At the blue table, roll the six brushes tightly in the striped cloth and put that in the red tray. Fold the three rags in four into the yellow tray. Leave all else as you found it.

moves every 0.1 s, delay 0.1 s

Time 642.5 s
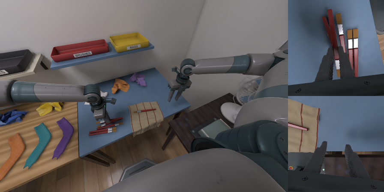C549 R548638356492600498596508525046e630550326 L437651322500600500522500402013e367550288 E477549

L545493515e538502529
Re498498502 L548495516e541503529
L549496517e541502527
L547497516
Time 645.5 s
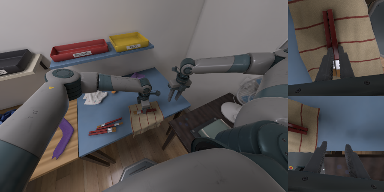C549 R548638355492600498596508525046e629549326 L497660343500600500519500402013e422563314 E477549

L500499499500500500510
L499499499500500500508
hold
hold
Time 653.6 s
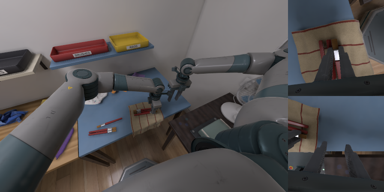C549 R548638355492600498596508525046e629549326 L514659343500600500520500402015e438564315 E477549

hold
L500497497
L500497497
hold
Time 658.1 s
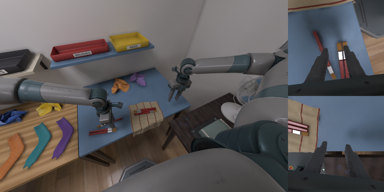C549 R548638356492600498596508525046e630550326 L444651314500600500520500402039e372549292 E477549

L462506482e470501471
L470505485
L482502491
hold
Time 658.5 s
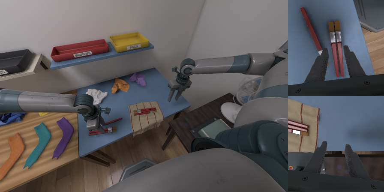C549 R548638356492600498596508525046e630550326 L431654308501600500521500402039e360550280 E477549

hold
hold
hold
L499504499500501500500
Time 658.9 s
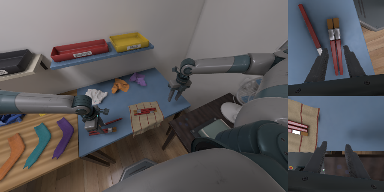C549 R548638356492600498596508525046e629550326 L430654308500600500520500402039e358550279 E477549

L500510499
L500515499
L501517500
L501516500500501500500
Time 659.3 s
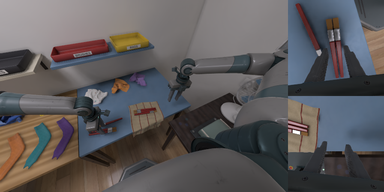C549 R548638356492600498596508525046e630550326 L430658308500600500519500402039e359552279 E477549

L501513500
L500507499
L500503499
hold
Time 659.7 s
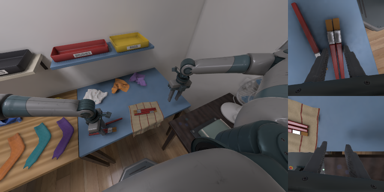C549 R548638356492600498596508525046e630550326 L430662308500600499519499402039e360556280 E477549

hold
hold
L500499499501500500494
hold
L500499498500500500494
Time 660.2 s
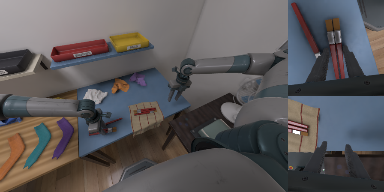C549 R548638356492600498596508525046e630550326 L430662308500600500519500402033e360556280 E477549

hold
L499500499500500500494
hold
hold
hold
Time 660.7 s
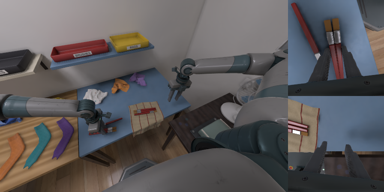C549 R548638356492600498596508525046e629550326 L430662308500600500519500402029e360556280 E477549

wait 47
L500494499
L501489499
L502482500
L502480500
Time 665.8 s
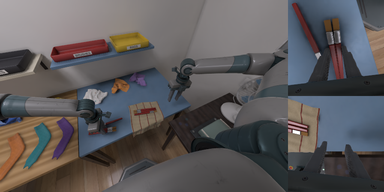C549 R548638356492600498596508525046e630550326 L430661308500600500519500402029e360555280 E477549

L502480500
L503483500
L507486502
L513488506
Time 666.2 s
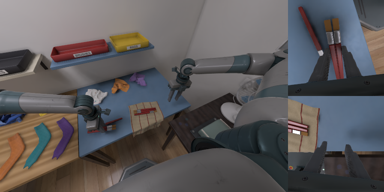C549 R548638356492600498596508525046e630550326 L431654309500600500519500402029e359551280 E477549

L521489510e519491519
L529490514e526493525
L537491519
L543492522
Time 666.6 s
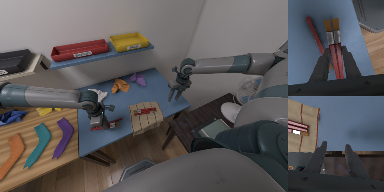C549 R548638356492600498596508525046e630550326 L438650312500600500519500402029e365548286 E477549

L546493523
L547494523
L547495523
L546497522e544503526
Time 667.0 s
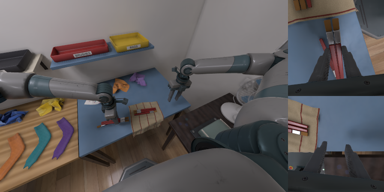C549 R548638356492600498596508525046e629550326 L454648321500600500519500402029e379548297 E477549

L545499522e545503524
L545500523
L547502524
L548503525
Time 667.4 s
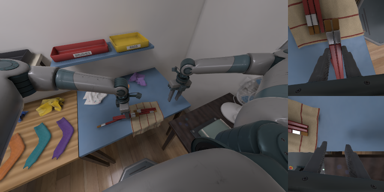C549 R548638355492600498596508525046e629550326 L471647329500600499519499402029e395549306 E477549

L549505525
L548506524e550511514
L545507522
L539507519
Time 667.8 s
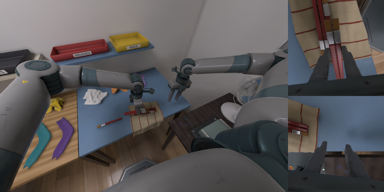C549 R548638355492600498596508525046e629550326 L489649338500600499519499402029e413554312 E477549

L529507514
L519507509
L509507504
L504508501
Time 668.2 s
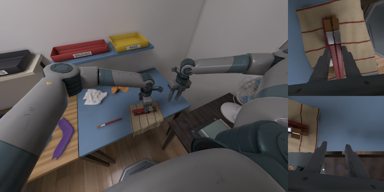C549 R548639355492600498596508525046e629550326 L500652345500600500519500402029e425558314 E477549

L500508499
L499508499
L499508499
L499507499
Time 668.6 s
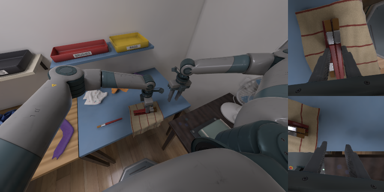C549 R548638355492600498596508525046e629550326 L501656345500600500519500402029e427560314 E477549

L500506498
L500505498
hold
hold
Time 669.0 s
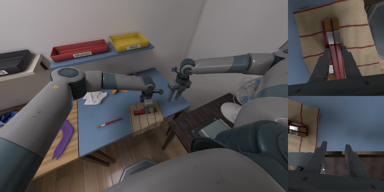C549 R548639355492600498596508525046e629550326 L501658345500600500519500402029e427562314 E477549

hold
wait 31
L499500499
hold
hold
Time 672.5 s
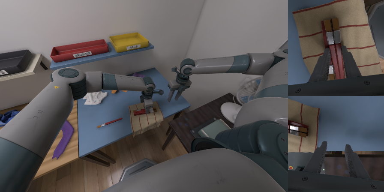C549 R548639355492600498596508525046e629550326 L501659345500600500519500402029e427563314 E477549

hold
hold
L500499498500501500510
L500499498500501500507
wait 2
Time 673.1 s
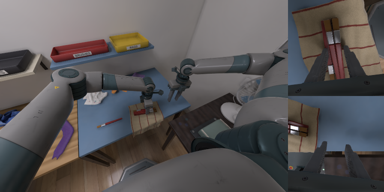C549 R548639355492600498596508525046e629550326 L501659345500600500518500402036e427563314 E477549

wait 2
L499492499500499500500
L499484499
L499478500e499485501
L498478499500499500500
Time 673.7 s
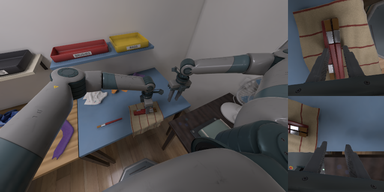C549 R548639355492600498596508525046e629550326 L501657345500600500518500402036e427561314 E477549

L493483497500498500500
L484488494500497500497
L470492490500497500500
L458493485500496500496
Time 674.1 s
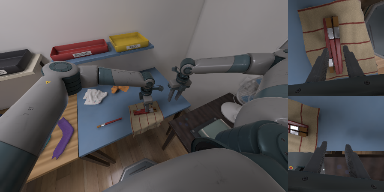C549 R548638355492600498596508525046e629550326 L499650344500600500521500402035e424556314 E477549

L448494481500495500500e451489489
L443496479500495500500e447490485
L442497479500495500500e446492482
L443498480499495500500e448495480
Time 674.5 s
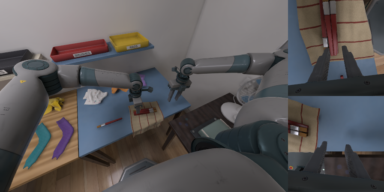C549 R548638355492600498596508525046e629550326 L482649339500600501526501403031e407552310 E477549

L444500480499495500500e451496478
L444502480499495500497e453497476
Re500502500 L442505479500495501500e451499473
L441506479500495501500e454500471
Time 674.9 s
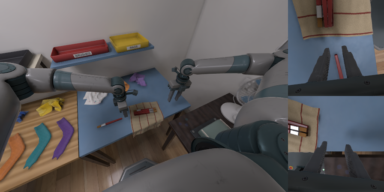C549 R548638355492600498596508525046e629550326 L462649332500600500532500405028e388550302 E477549

L443508480500495500500e456501469
L449511481499496500500
L459513485499497500500
L472511490500498500497
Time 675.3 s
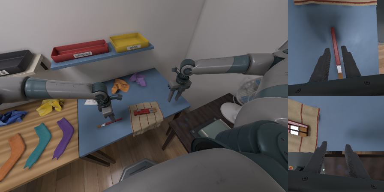C549 R548639356492600498596508525046e629550326 L442652325500600500538500407028e371551291 E477549

L485512494
L494513496
L498514499
L499513499
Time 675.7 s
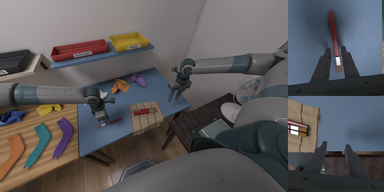C549 R548638356492600498596508525046e630550326 L434657323501600500539500408025e366553287 E477549

L499511499
L500509499
L500506499
hold
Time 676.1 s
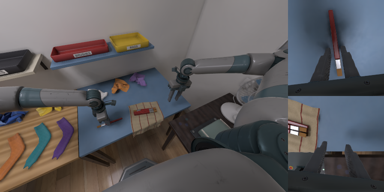C549 R548638356492600498596508525046e630550326 L434661323500600500539500408025e366557287 E477549

hold
hold
L499499499500500500494
hold
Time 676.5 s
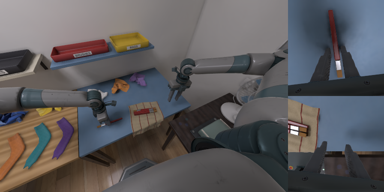C549 R548638356492600498596508525046e629550326 L434662323500600500539500408025e366557287 E477549

L499499499500500500494
hold
L500499499500500500495
hold
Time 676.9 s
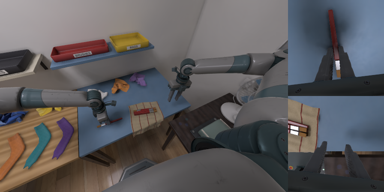C549 R548638356492600498596508525046e629550326 L434662323500600500539500408014e366557287 E477549

L500499499500500500495
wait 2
L500494499
L501488499
L502481500
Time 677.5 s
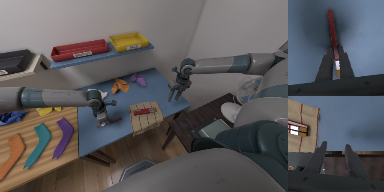C549 R548638356492600498596508525046e629550326 L434662323500600500539500408013e366557287 E477549

L503478500
L504479500500501500500e504485503
L505481501
L510485503500502500500
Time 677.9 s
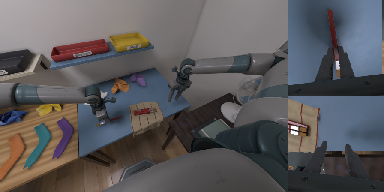C549 R548638356492600498596508525046e630550326 L435655323500600500539500408013e366552287 E477549

L517487506500502500500
L527489511500503500500
L536490515500504500500
L543491518500505500500
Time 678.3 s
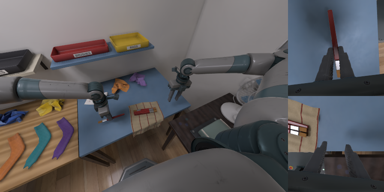C549 R548638356492600498596508525046e630550326 L441650326500600500537500407013e371549291 E477549

L548493520500505500500e543500529
L549494521501505500500e545500528
L548496520501504500500e544502525
L548498520501504499500e543505522
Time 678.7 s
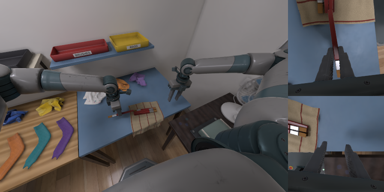C549 R548638355492600498596508525046e629550326 L457647333499600499531499405013e385548301 E477549

L549501520501504499500
L552502522501505499500
L553503522501505500500
L552505521501505500500
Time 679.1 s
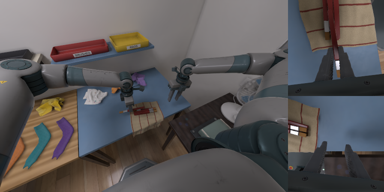C549 R548638355492600498596508525046e629550326 L475647341500600500525500403013e402551309 E477549

L547506519501504500500e552512513
L537506515501503499500e542510509
L526507510501502499500
L513507505
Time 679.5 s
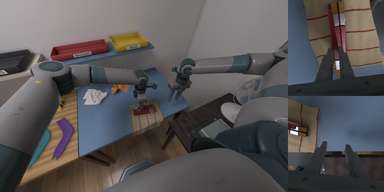C549 R548639355492600498596508525046e629550326 L493650348499600499520499402013e420556314 E477549

L504508501
L500508499
L499508499
L499506499
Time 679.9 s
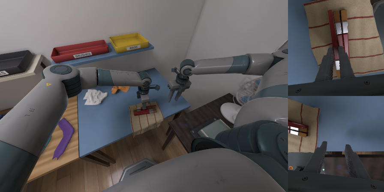C549 R548639355492600498596508525046e629550326 L496654350500600500519500402013e423559314 E477549

L499505499
L500503498
hold
hold
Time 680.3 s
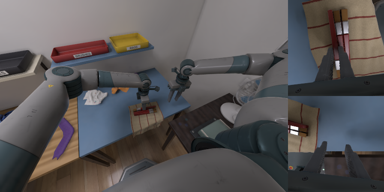C549 R548639355492600498596508525046e629550326 L496657350500600500519500402013e424561314 E477549

hold
L499500499
L499501499
L499502499
L500503499
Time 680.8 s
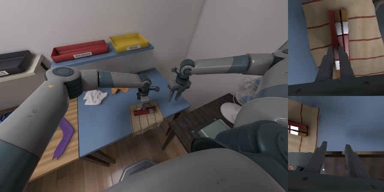C549 R548639355492600498596508525046e629550326 L496657350500600500519500402013e424561314 E477549

L500503499
L500502498
hold
hold
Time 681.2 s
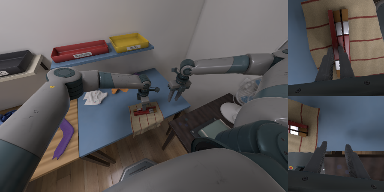C549 R548639355492600498596508525046e629550326 L496658350500600500519500402013e424562314 E477549

L499499499
hold
hold
L500499499500500500510
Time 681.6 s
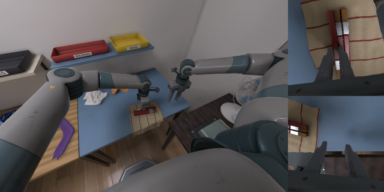C549 R548639355492600498596508525046e629550326 L496659350500600500519500402013e424562314 E477549

L500499499500500500507
hold
hold
hold
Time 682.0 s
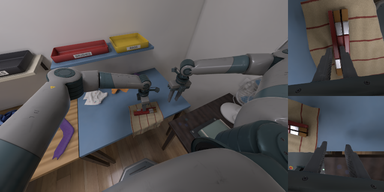C549 R548639355492600498596508525046e629550326 L496659350500600500519500402020e424562314 E477549

hold
L499494499
L498489499500500500504
L498483499
L498482499500500500504
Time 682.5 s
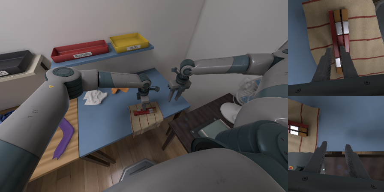C549 R548639355492600498596508525046e629550326 L496656350500600500519500402024e424561314 E477549

L498482500
L497485500
hold
L499496499
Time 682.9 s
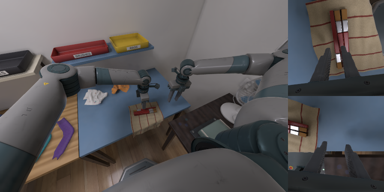C549 R548639355492600498596508525046e629550326 L495651350500600500519500402025e422558314 E477549

hold
hold
R497500499 L498499499500496501500
R495501500499501500500 L496499500499493501503e504499501
R492502501499501499500 L494499500498489501500e501498500
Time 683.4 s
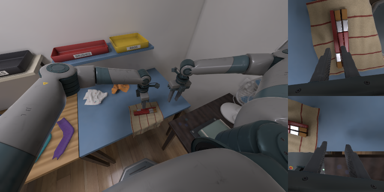C549 R548639355492600498596508525046e629550326 L495650350500600500521500402025e422557314 E477549

R491502502498501499500 L492499501498487501500
R489502503 L491499501498485501500
R489503502498501499500 L491499501498484501500
R488503502498500498500 L491500501498483502500
